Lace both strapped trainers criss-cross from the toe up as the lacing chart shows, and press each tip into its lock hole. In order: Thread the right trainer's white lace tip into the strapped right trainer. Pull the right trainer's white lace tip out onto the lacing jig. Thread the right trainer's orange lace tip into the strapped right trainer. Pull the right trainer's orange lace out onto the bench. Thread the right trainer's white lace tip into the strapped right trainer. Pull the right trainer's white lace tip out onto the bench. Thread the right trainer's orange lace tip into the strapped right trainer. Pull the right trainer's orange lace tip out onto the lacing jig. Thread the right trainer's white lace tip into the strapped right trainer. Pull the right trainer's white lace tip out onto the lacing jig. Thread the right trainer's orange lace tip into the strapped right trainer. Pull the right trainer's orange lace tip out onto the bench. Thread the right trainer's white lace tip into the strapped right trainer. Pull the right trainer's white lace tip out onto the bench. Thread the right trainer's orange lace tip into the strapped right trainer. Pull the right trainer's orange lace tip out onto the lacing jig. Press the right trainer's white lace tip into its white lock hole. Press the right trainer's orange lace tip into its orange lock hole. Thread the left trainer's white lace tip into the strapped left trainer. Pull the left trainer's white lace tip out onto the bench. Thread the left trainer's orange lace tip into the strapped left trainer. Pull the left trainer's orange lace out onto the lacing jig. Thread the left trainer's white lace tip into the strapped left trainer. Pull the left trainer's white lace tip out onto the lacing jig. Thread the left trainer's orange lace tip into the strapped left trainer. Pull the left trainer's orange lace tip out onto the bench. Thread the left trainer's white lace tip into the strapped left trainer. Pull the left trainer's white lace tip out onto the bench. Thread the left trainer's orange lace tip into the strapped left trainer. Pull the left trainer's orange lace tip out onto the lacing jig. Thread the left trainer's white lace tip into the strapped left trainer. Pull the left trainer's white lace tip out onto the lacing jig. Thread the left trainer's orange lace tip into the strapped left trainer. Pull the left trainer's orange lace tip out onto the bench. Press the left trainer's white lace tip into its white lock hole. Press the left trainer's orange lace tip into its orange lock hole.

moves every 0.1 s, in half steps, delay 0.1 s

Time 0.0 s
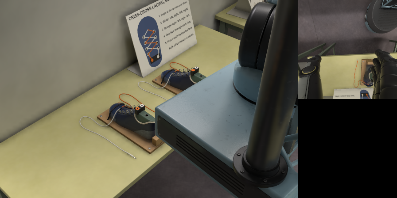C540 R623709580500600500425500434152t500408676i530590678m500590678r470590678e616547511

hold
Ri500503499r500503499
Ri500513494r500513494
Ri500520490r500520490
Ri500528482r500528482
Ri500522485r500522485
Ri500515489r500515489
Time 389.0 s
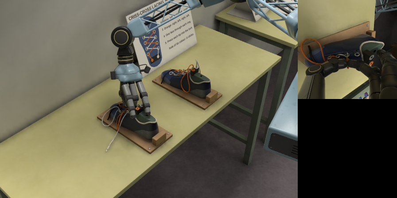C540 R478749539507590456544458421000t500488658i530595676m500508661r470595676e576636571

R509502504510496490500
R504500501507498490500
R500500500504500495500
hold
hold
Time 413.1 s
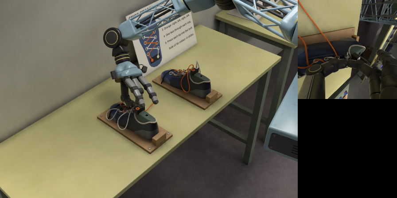C540 R483745535529569434554431451000t500488659i530594676m500507661r470594676e565640565

Rt500517488m500474480
Rt500518487m500472478
hold
hold
hold
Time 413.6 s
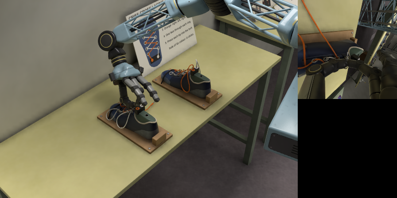C540 R484745535535567434556429458000t500488659i530594676m500507661r470594676e559644562

hold
Rt500515489i500505498m500476482r500505498
Rt500505495i500517491m500491491r500514493
Rt500495499i500519489m500505498r500522488
Rt500493500i500521487m500509499r500520487
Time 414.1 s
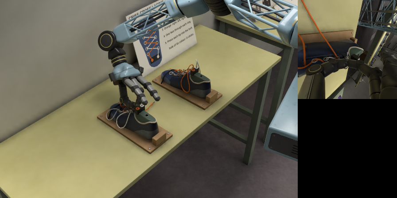C540 R484745535535567434556429458000t500488658i530604672m500508661r470602672e559644562

Rt500492500i500517487m500511500r500516489
Rt500492501m500507501r500511491
Rt500494500
Rt500495500
Rt500496501m500499500r500503497
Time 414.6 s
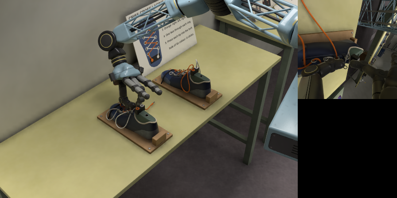C540 R484745535535567434556429458013t500481657i530624657m500517660r470622660e559644562

Rt500497501
R499498504
R497494508t500498501
R496488512503504500500t500499501
R495482514506510502500t500500501
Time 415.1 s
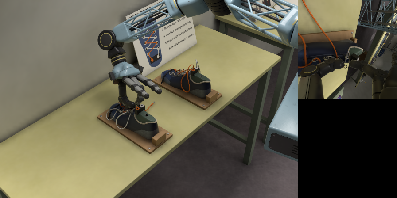C540 R483745536535567434556429457014t500479658i530624657m500516660r470622660e559644562

R497478510515528504500t500501501r500504496
R502474507525548504500t500503500
R509476504532564501500
R510484503531574498500r500503497e593394530
R510492503528580496500
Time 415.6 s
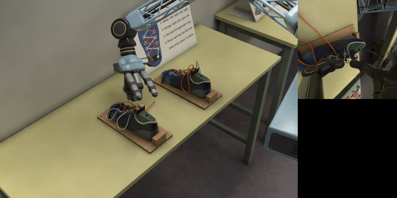C540 R483740538511580441535441427012t500480658i530625657m500516660r470622660e572627568

R510494503525580494500
R513494502523580490500r500503497
R510494500521580486500
R509496502520582483500
R509496502517578480500r500503497
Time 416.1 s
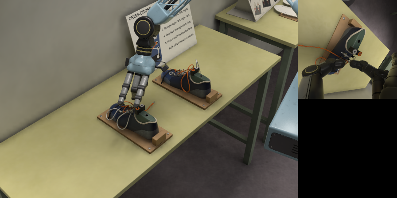C540 R485739539483591463470459414012t500481658i530625657m500516660r470620661e581599566

R507494500513574480500
R506496502510574477500r500503497
R505496504508576476500r500503497
R505496504505578474500r500506495
R505496504499582472500
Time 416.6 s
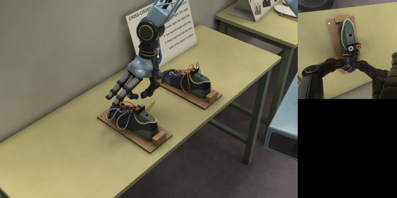C540 R487738540483597484414477453012t500481658i530625657m500516660r470618663e564576545

R505496504494586471500
R505498506492586471500
R504498505486586475500
R505500506481586478500
R505504506479586482500
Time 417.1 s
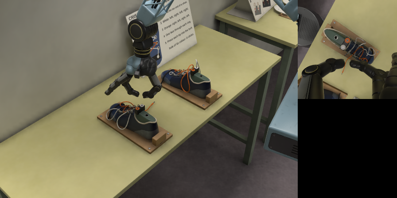C540 R488738542495598484405500530012t500481658i530625657m500516660r470624657e550572529

R504512505478586486500
R503516502480574490500
R503510502488542496500
hold
hold
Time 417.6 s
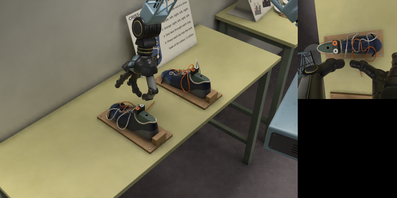C540 R489740542491596472437516576012t500481658i530625657m500516660r470624657e549576532

hold
R497514490507482490500
R494528481512468481500
R490532477512470481500
R495528486508480489500
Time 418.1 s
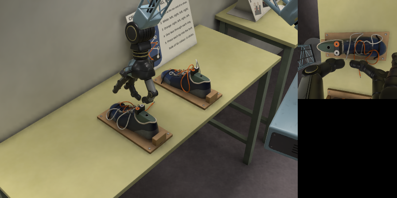C540 R488743540502597476429518568012t500481658i530625657m500516660r470624657e543578527

R504522495505490494500
R504520495
R498512493
hold
R502498501
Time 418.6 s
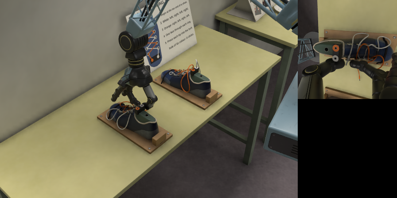C540 R488748538508598480425519564012t500481658i530625657m500516660r470624657e536582522

hold
Rt500502500m500498500
R500500500t500505500m500495500
hold
Rt500505500m500495500
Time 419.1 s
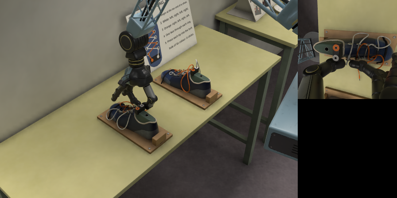C540 R488748538507598480425519564007t500483658i530625657m500513660r470624657e536582522

Rt500504500m500495500
Rt500504500m500495500
Rt500502498i500500501m500496497
Rt500508494i500496504m500486491r500497503
Rt500513490i500493506m500478483r500493506
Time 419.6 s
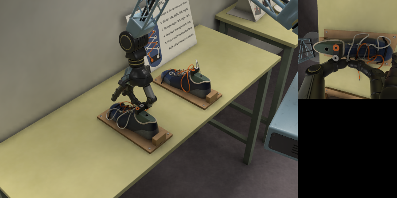C540 R488748538507598480425519564000t500487658i530625657m500509660r470624657e536582522

Rt500515490i500493506m500476483r500491508
Rt500515490i500492506m500476483r500492507
Rt500514491i500492506r500492506
Rt500514492i500492506r500493505
Ri500492505r500495504
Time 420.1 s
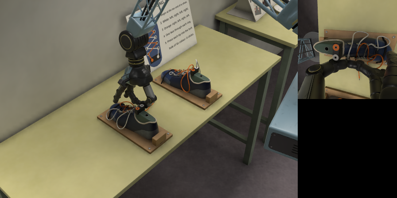C540 R488748539507598480425519564000t500490656i530614666m500507659r470613667e536582522

Ri500492505r500494504
Ri500492505r500496502
R501504498i500492505r500499501
R504504501i500492504
R509502504
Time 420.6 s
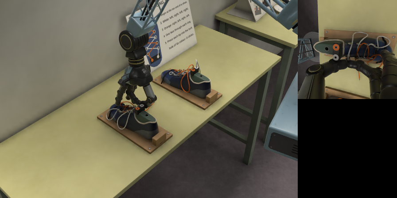C540 R488748539507598480425519564000t500490656i530602673m500507659r470603673e536582522

R514502511
R519502514t500513492i500497501m500475482
R522504517503500502500t500511493m500478484
R526506522508500503500
R532508527510502503500t500508495i500502499m500482487r500504497
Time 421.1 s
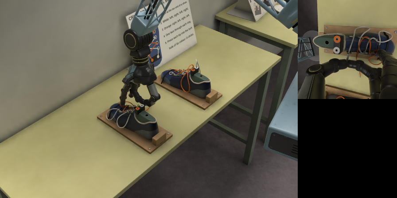C540 R493748542506598481425517564000t500490657i530596676m500507659r470606672e538581524

R535512534512502504500t500506496i500505498m500485489r500505496
R541518538514502505500t500504497i500508496m500488491r500506495
R546520545512504507500t500505497i500508496r500508495
R550522547514504508500
R552524551514502508500i500505497r500508494
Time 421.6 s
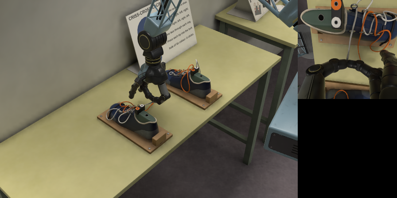C540 R503752552501600491426507567000t500490657i530603672m500507659r470608670e541580527

R552526551514502508500
R553526550513504510500
R553526550513504510500
R553526550514504508500m500487490
R550526547512502507500
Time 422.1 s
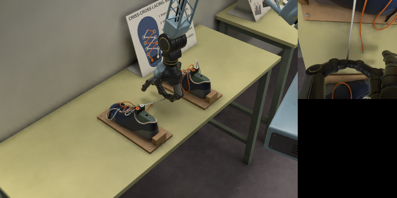C540 R516759565493600503428493569000t500490657i530607670m500507659r470609669e548581535

R543524542512502507500t500506496m500486489
R525522524511502506500i500499501m500485489
R503522500
R481522478
R468520469502500501500t500504499m500489492
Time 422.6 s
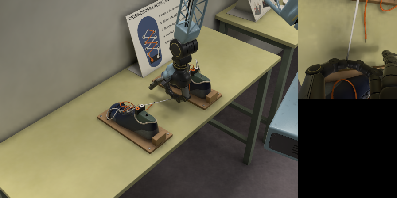C540 R522765571489599511430485569000t500489657i530607670m500506659r470609669e552585541

R465518464t500501500i500502499m500493494r500506496
R466518465t500499501i500505497m500496496r500508494
R475522476i500507495r500508494
R485524486t500500501i500507495r500507494
R495516494t500502500m500494496
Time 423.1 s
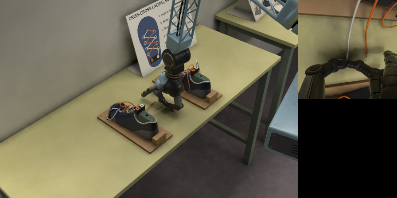C540 R514771564488599511430484569000t500488657i530611667m500506658r470614666e543590536

Rt500503499m500497500
Rt500503498m500497499
Rt500504498i500499500m500495498r500505496
Ri500499501r500505496
Rt500505497i500499501m500493497
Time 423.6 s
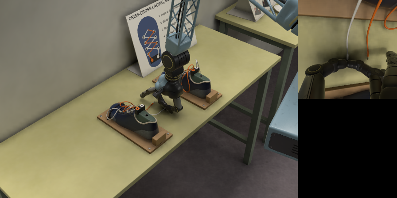C540 R514772563488599511430484569000t500488658i530614665m500507658r470614666e542592536

Ri500499501r500503497
Rt500506497i500498501m500492496r500502498
Rt500503498i500492505m500496498r500497502
Rt500500499i500492505m500500501r500498502
Ri500493504r500501499
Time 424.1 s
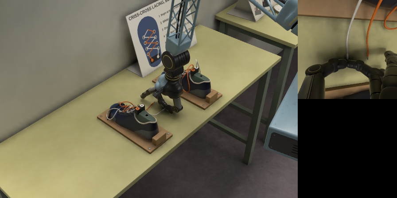C540 R514772563488599511430484569000t500488657i530610668m500507658r470611668e542592536

Rt500500499i500499501m500501500r500505496
Ri500502499r500505496
Rt500499500i500506497m500502501r500505496
Rt500496500i500511492m500506501r500507494
Rt500493501i500514489m500509502r500509492
